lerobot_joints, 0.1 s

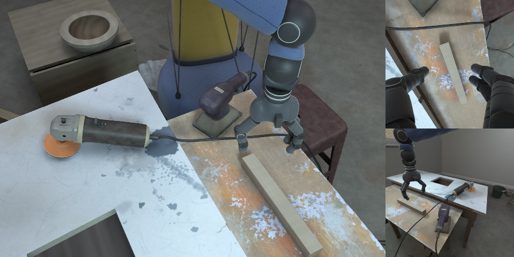R joints 96 21 -113 78 -70 9 66, 894 -104 169, 1 1 -100, 14 99 1, 95, tips 0 -60 177, 15 58 178, -15 58 178. Torso joints 620. Camera 1474 -425 997, -62 14 -77, 22 98 0
{"j1.pos": 95.6, "j2.pos": 20.8, "j3.pos": -112.7, "j4.pos": 77.7, "j5.pos": -70.2, "j6.pos": 8.9, "j7.pos": 65.7, "grip.pos": 63, "thumb_x.pos": 0.0, "thumb_y.pos": -59.7, "thumb_z.pos": 176.6, "index_x.pos": 15.2, "index_y.pos": 58.2, "index_z.pos": 178.3, "middle_x.pos": -15.2, "middle_y.pos": 58.2, "middle_z.pos": 178.2, "t1.pos": 619.6}

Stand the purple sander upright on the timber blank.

{"j1.pos": 98.0, "j2.pos": 24.0, "j3.pos": -112.7, "j4.pos": 85.9, "j5.pos": -71.2, "j6.pos": 9.0, "j7.pos": 79.6, "grip.pos": 63, "thumb_x.pos": 0.0, "thumb_y.pos": -60.0, "thumb_z.pos": 176.5, "index_x.pos": 15.2, "index_y.pos": 58.1, "index_z.pos": 178.1, "middle_x.pos": -15.2, "middle_y.pos": 58.2, "middle_z.pos": 178.1, "t1.pos": 624.7}
